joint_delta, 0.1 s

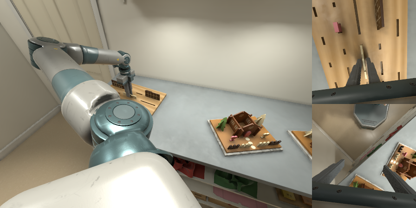R joints 104 17 -84 89 -77 100 -106, 601 -24 300, 0 0 -100, 0 100 0, 128. L joints 77 120 -100 94 -85 68 106, 160 800 41, 0 0 -100, 74 68 0, 18. Torso joints 753. Base. Head 69 43. Camera 83 81 603, 26 68 -68, 93 -36 0

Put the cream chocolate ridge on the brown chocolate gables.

R499501499501499499500500 L511497483498495494501500 T502 B500500500
